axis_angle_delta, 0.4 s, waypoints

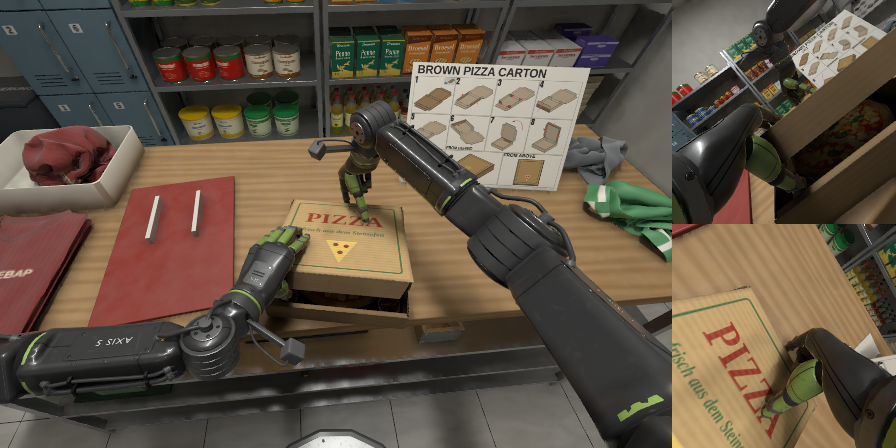R 597 -43 67, -36 -14 -92, 87 32 -38, 66, tips 15 -12 123, 17 95 127, 6 43 74, -10 40 66, -21 39 60. L 430 79 80, 57 -21 -80, -75 27 -60, 96, tips 16 8 123, 21 -104 125, 4 -106 125, -13 -107 121, -28 -104 102. Base. Head 0 49. Camera 102 1 577, 66 0 -75, 0 -100 0

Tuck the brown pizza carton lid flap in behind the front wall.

right position: -0.1 0.0 0.0; rotation: -0.67 0.61 0.43 0.1; gripper: 6.6; thumb: 0.0 0.0 0.0; index: -0.1 0.1 0.0; middle: 0.0 0.0 0.0; ring: 0.0 0.0 -0.1; little: 0.0 0.0 0.0
left position: 0.0 0.0 -0.9; rotation: 0.16 0.97 0.15 1.0; thumb: 0.0 -0.1 0.0; index: -0.1 -0.2 0.0; middle: 0.0 0.0 0.0; ring: 0.0 0.0 0.0; little: 0.0 0.0 0.0
base: 0.0 0.0 0.0
head: 0.1 -0.1
